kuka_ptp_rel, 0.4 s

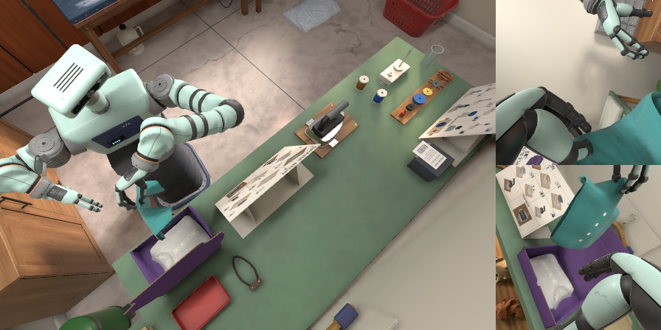R joints 96 94 -36 139 133 -88 69, 359 -171 319, 4 3 -100, 82 57 6, 81, tips 13 -10 103, 18 89 104, 3 90 105. L joints 102 54 -37 103 115 -74 5, 499 -1 429, 50 -30 -81, 0 94 -34, 11, tips 12 -24 104, 18 -46 105, 3 -49 105. Torso joints 180. Base. Camera 798 208 1078, -33 15 -93, 52 86 -5

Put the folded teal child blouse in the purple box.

R: PTP_REL {A1 0.11, A2 0.06, A3 0.06, A4 0.11, A5 0.10, A6 -0.03, A7 0.12}
L: PTP_REL {A1 0.17, A2 0.08, A3 -0.04, A4 -0.01, A5 0.21, A6 -0.18, A7 0.09}
L: GRIP(0.0)
SET_base({forward 35.6, left -81.1, turn_left 5.94})
